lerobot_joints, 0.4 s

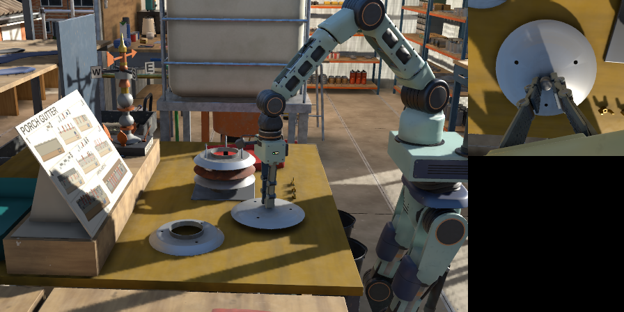R joints -29 41 -7 97 7 42 -1, 506 210 943, 0 1 -100, 33 -94 -1, 21. Torso joints 437. Base. Camera 556 1664 1548, 3 -95 -31, -100 -4 1
{"j1.pos": -28.9, "j2.pos": 41.1, "j3.pos": -7.0, "j4.pos": 97.3, "j5.pos": 7.3, "j6.pos": 42.0, "j7.pos": -1.1, "grip.pos": 15, "t1.pos": 437.1, "forward.pos": 0.0, "left.pos": 0.0, "turn_left.pos": 0.0}

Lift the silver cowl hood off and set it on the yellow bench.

{"j1.pos": -28.9, "j2.pos": 41.3, "j3.pos": -6.9, "j4.pos": 97.6, "j5.pos": 7.4, "j6.pos": 41.5, "j7.pos": -1.1, "grip.pos": 30, "t1.pos": 436.9, "forward.pos": 0.0, "left.pos": 0.0, "turn_left.pos": 0.0}
